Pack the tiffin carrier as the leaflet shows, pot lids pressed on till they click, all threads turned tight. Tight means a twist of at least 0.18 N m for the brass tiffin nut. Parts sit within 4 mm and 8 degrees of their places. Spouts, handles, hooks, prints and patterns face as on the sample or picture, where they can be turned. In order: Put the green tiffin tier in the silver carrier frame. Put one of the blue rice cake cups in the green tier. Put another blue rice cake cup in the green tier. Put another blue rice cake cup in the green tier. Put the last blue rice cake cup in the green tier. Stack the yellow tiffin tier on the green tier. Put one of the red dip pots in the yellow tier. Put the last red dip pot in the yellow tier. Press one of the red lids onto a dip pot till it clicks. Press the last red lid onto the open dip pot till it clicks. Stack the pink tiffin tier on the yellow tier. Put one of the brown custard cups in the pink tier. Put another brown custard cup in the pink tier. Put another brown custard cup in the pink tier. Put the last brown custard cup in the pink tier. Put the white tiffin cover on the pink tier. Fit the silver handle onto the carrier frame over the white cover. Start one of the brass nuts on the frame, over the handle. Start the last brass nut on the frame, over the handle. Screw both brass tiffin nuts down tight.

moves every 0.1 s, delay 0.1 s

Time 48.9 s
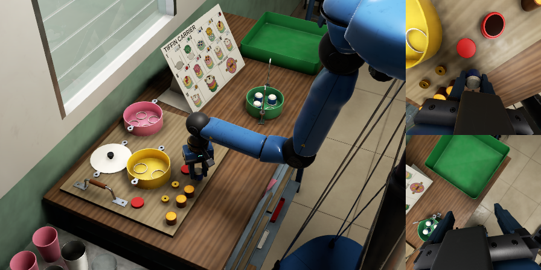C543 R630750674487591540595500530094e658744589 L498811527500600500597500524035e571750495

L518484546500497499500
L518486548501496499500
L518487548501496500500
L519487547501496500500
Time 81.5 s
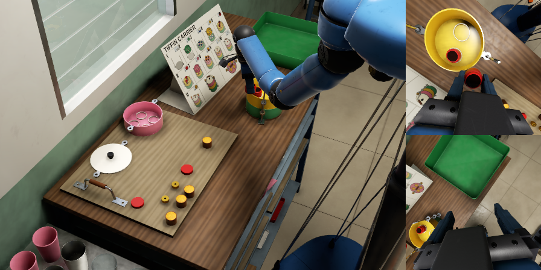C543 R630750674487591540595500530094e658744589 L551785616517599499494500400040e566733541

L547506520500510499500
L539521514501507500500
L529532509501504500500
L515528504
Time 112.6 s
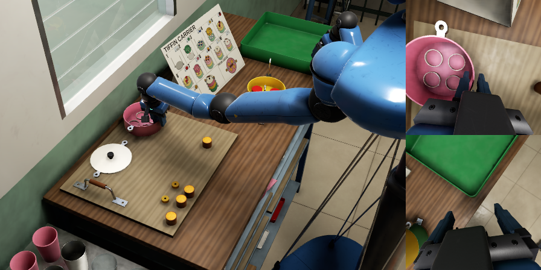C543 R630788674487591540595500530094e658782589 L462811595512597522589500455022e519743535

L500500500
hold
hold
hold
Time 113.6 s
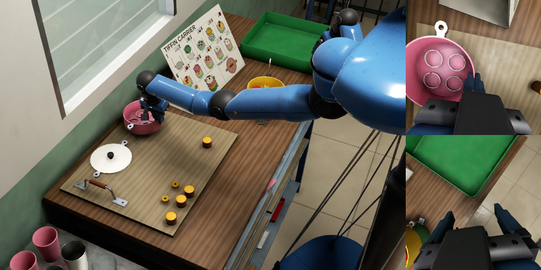C543 R630784674487591540595500530094e658779590 L462807595512597522589499455004e519740536

R500474499e499478502 L500472500e501483499
R500477500e499479501 L500476500e501482499
R500479500e500480501 L500479500e501482499
R500481500e500481500 L500481500e500482499
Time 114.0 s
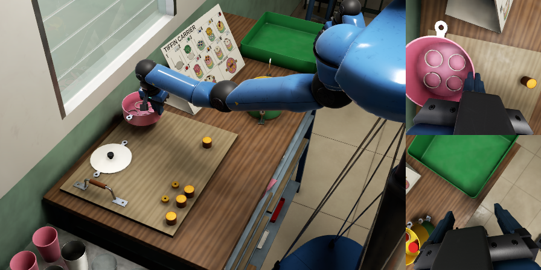C543 R630773674487591540595500530094e657770590 L462796595512597522589499455004e519732535

R500481500e500481500 L500480500e500482499
R501481500e500481500 L500479500e500482499
R501480499e500481500 L500479500e500482499
R501481499e500481499 L500480500e500482499
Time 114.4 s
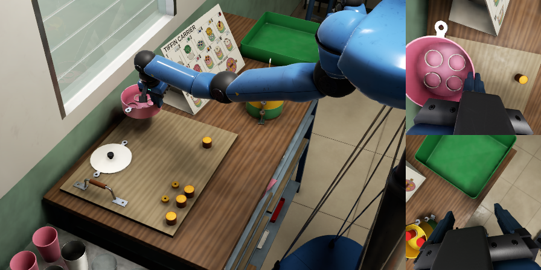C543 R631764674487591540595500530094e657761590 L462788595512597522589499455004e519723535

R500482500e500481499 L500481500e500481499
R500481500e500480500 L500481500e500481499
R500481500e500480500 L500480500e500481499
R500481500e500480499 L500480500e500481499
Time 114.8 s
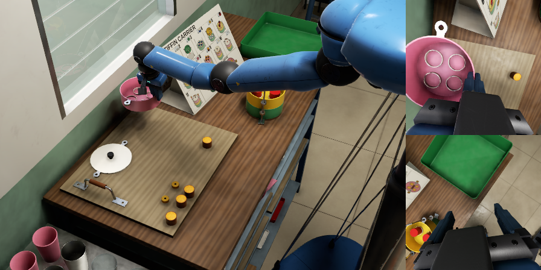C543 R630756674487591540595500530094e657752590 L462779595512597522589499455004e519714535

R501484499e501481497 L500484500e500480500
R501490499e501486497 L500489500e499484500
R500496500 Le500493500
L499499500501500501500
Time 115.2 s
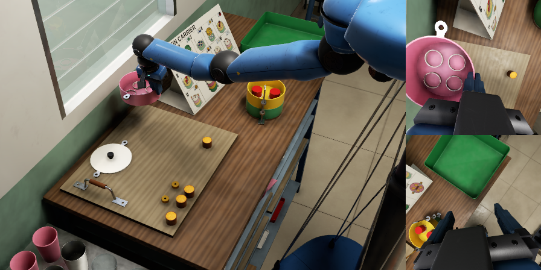C543 R631750674487591540595500530094e658744589 L462773595512597522589499455004e519705536

L499499500
hold
hold
L508497502
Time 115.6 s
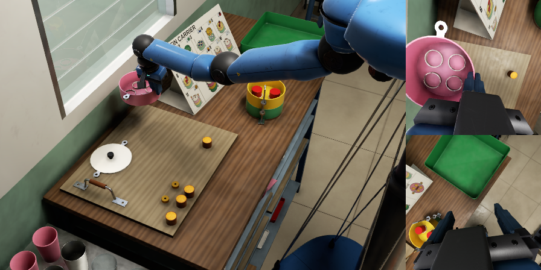C543 R630750674487591540595500530094e658744589 L462773595512597523589500455004e519706535

L517494505
L531491508500499500500
L542488511500498500500
L549488513500497500500
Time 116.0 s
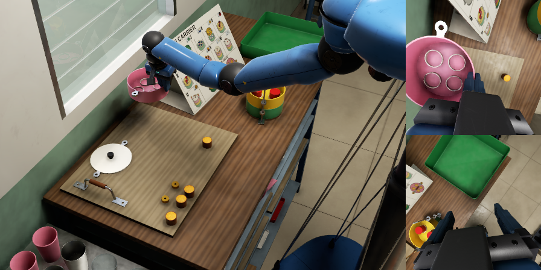C543 R630750674487591540595500530094e658744589 L472771598511597523590500456004e526715534

L551487514500497500500
L551487513500497500500
L550488513500497500500
L550489514500497500500
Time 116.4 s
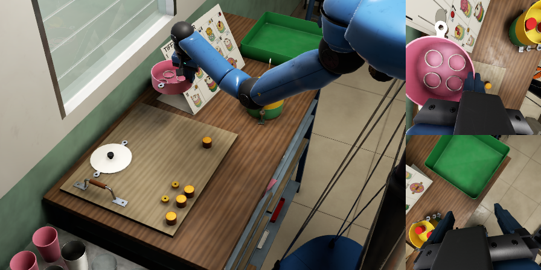C543 R630750674487591540595500530094e658744589 L494765603510597523592500461004e540727533

L551490514501497500500
L551490514501497500500
L551491514500497499500
L551492514500497500500
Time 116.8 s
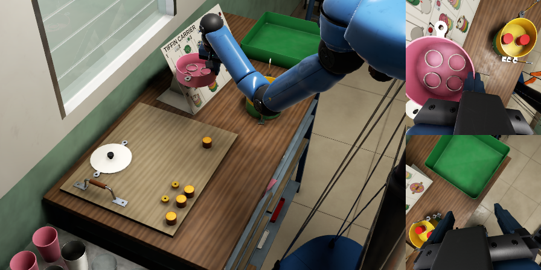C543 R630750674487591540595500530094e658744589 L517761609508597524594501465004e552734533

L551493514500497500500
L551494514500497500500
L551495513501497500500
L551496513501497500500
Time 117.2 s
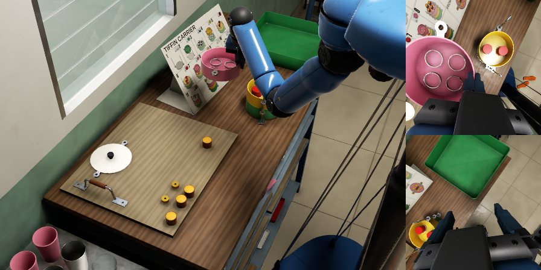C543 R630750674487591540595500530094e658744589 L540758615507597524595500470004e563737534

L551498513500497500500
L552499514500497500500
L551499514500497500500
L551501514500497500500
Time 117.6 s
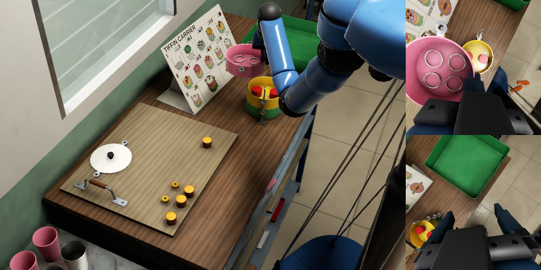C543 R630750674487591540595500530094e658744589 L563758620506597525597500475004e573738536

L548506513501497500500
L536521509
L523533505
L510528502
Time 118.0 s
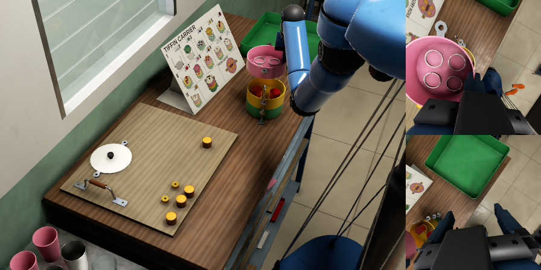C543 R631750674487591540595500530094e658744589 L582765625506597525598500478004e581738537

L502516500
L499509500
L499505500
R501500500 L499502499
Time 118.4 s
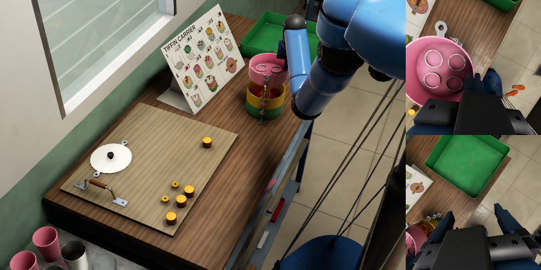C543 R630750674487591540595500530094e658744589 L584772626506597525598500478004e582739534

L500501499
L500500500
hold
hold
hold
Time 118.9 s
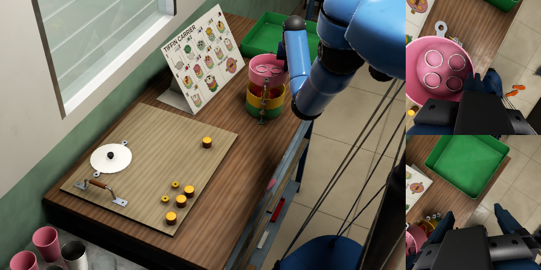C543 R631750674487591540595500530094e658744589 L584773625506597525598500478004e582739534

L500501500500500501500
L500503499
L500504499
L500504500500501501500
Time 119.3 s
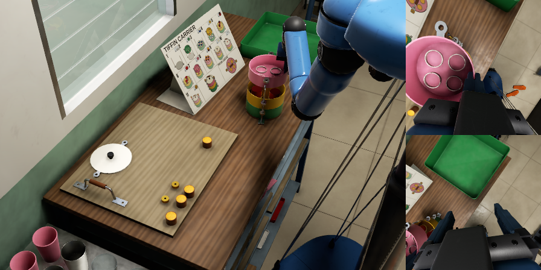C543 R631750674487591540595500530094e658744589 L584774625506597525598500478004e582740534

L499504500
L499504499
L500504499
L500504500
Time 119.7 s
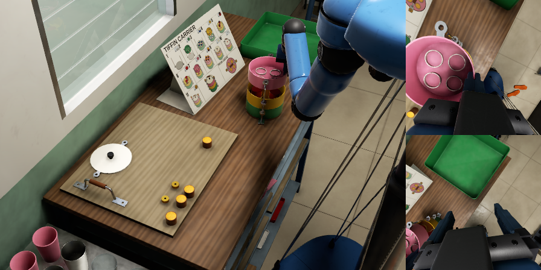C543 R631750674487591540595500530094e658744589 L583776625505597525597500477004e582740533

L500504500
L500504499
L500503499
L500503500
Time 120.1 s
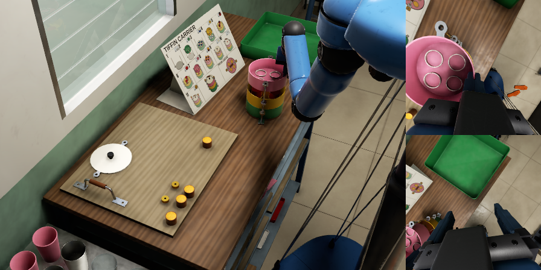C543 R631750674487591540595500530094e658744589 L583778625505597525597500477004e582740533

hold
hold
hold
L500504500
L500510500
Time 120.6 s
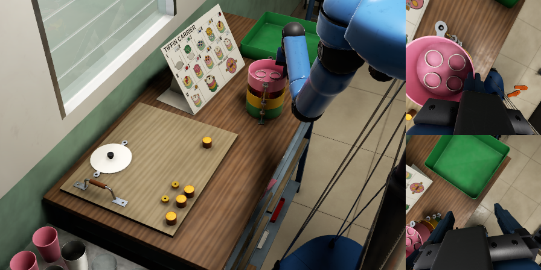C543 R631750674487591540595500530094e658744589 L583779625505597525597500477004e582740533

L500516499
L500517499
L500512500
L500507500500500500512
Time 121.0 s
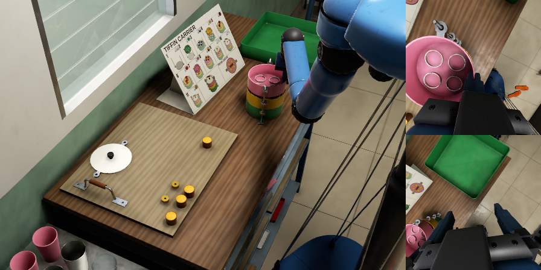C543 R631750674487591540595500530094e658744589 L583786625505597525597500477004e582741532

L500503500
hold
hold
hold
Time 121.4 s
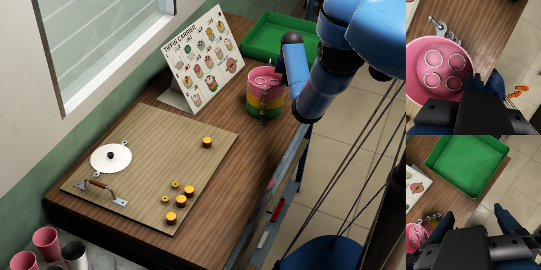C543 R631750674487591540595500530094e658744589 L583788625506597525597500477005e582741532

hold
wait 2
L500492499
L500483497
L498479488500499500500
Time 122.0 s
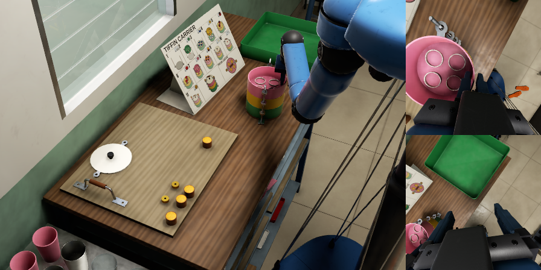C543 R631750674487591540595500530094e658744589 L583786625505597525597500477016e582741531

L497481476500497500500
L495487461499493500500
L492494450498489500534
L484501448498488500500
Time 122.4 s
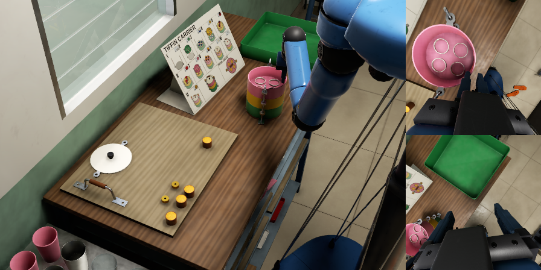C543 R631750675487591540595500530094e658744589 L582778615504597525599500483016e582745524

L475507452498488500500
L465511459498488500500
L458513466498488500500
L454515473498488500500
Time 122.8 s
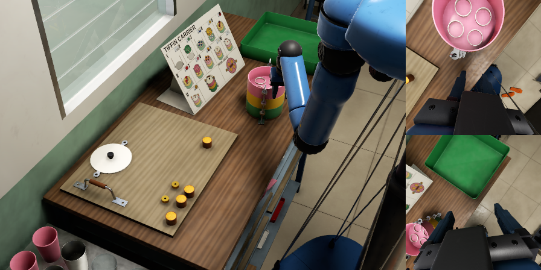C543 R631750674487591540595500530094e658744589 L571780594500597523600500501042e581750506

L452516477498489500500
L450516480499489500500
L450517481499488500500
L449517483498488500500
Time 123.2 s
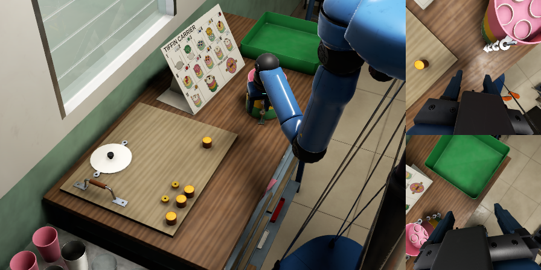C543 R631750674487591540595500530094e658744589 L549787584497598521598499518050e579751500

L448517485498489501500
L449518485498489501500
L449519485499489500500
L451520486499489500500
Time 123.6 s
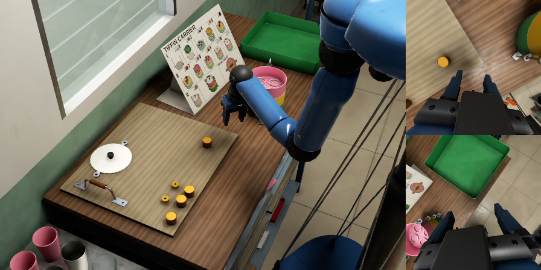C543 R631750674487591540595500530094e658744589 L527795577494598517594500535050e575750501

L456521487499490500500
L469519491499494500500
L483514496
L493508499
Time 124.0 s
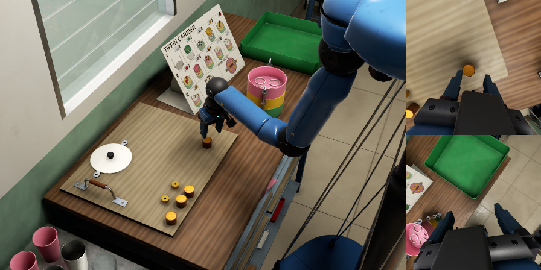C543 R630750674487591540595500530094e658744589 L508804572493599515588499548050e568749505

L498503499
hold
hold
hold
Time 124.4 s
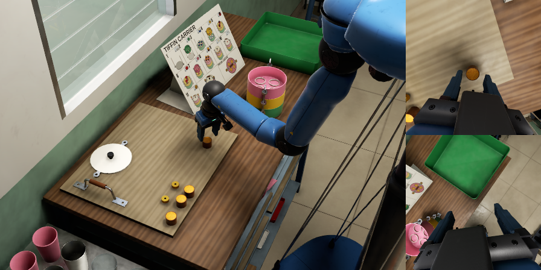C543 R631750674487591540595500530094e658744589 L507806571492599515588500548050e567749505

L499505500
L499509500
L499514500
L499518500
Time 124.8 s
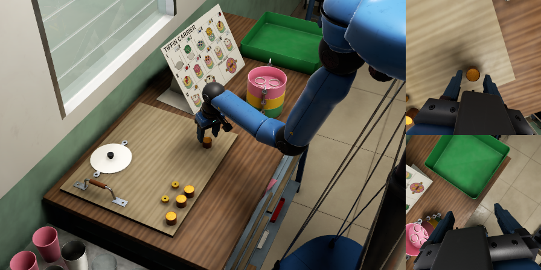C543 R631750674487591540595500530094e658744589 L506808571492599515588500548050e567749505

L500516500
L500510500
L500505500
L500501500
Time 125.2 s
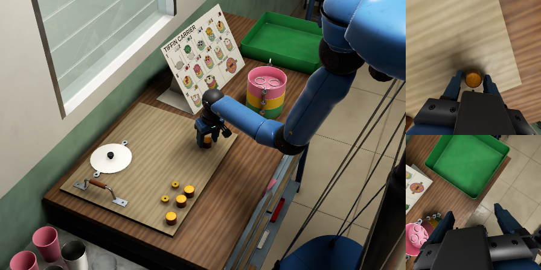C543 R631750674487591540595500530094e658744589 L506814571492599515588500548050e567748506

hold
L500500500500500501482
hold
L500500500500500500500
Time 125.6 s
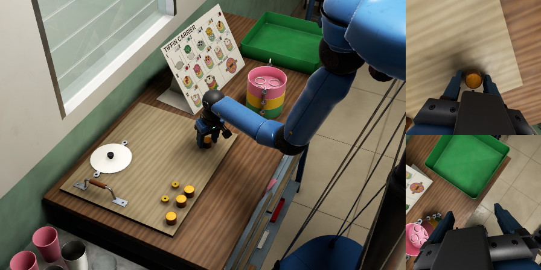C543 R631750674487591540595500530094e658744589 L506815571491598515588500548050e567748506

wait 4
L500500500500500500496
hold
hold
L501492500
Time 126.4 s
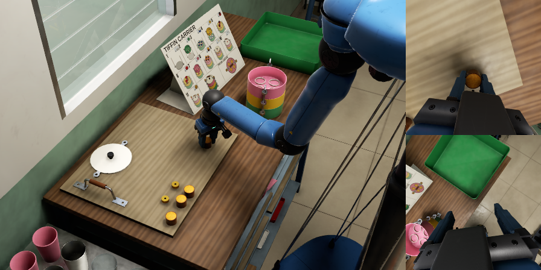C543 R631750674487591540595500530094e658744589 L506815571492599515588500548035e567748506

L502484502
L509476512
L518470523
L524469530500499500500
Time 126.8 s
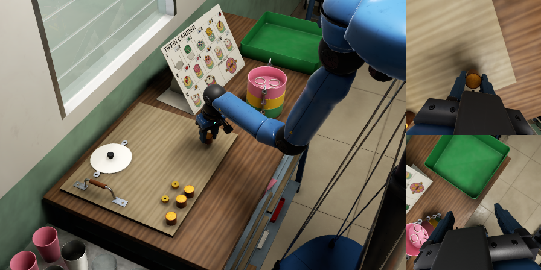C543 R630750674487591540595500530094e658744589 L508809573491598515588500548035e567749506

L526471533
L527473535500499499500
L527474535500499499500
L527474535500499500500
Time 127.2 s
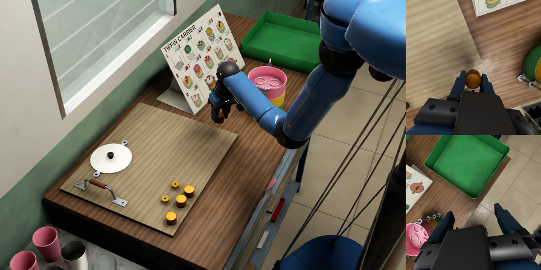C543 R631750674487591540595500530094e658744589 L519796588491599515587500549035e568747512

L528474535500499500500
L528475536
L528476536500499499500
L528476536
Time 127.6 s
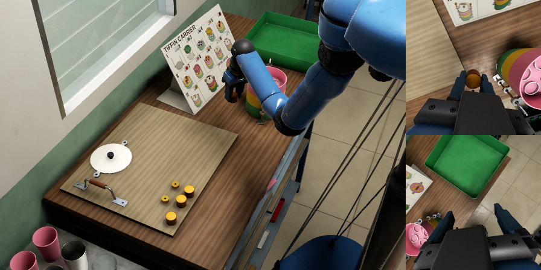C543 R630750674487591540595500530094e658744589 L532784603491599514586501551035e568744523

L529477537501499500500
L529480537501498500500
L530484537
L530491539500499500500
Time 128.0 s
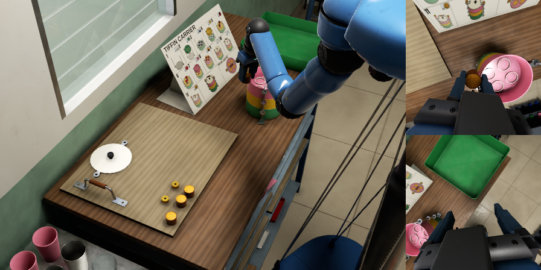C543 R631750674487591540595500530094e658744589 L545774619491599515585500553035e571737536

L529502538
L523520529
L515532519
L506528509
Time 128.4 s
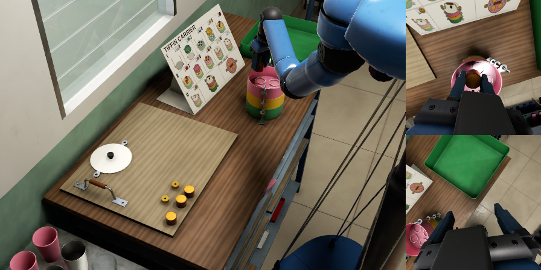C543 R631750674487591540595500530094e658744589 L558776635490599514585501553035e575729548

L501517502
L499509499
L500505499
L500503499
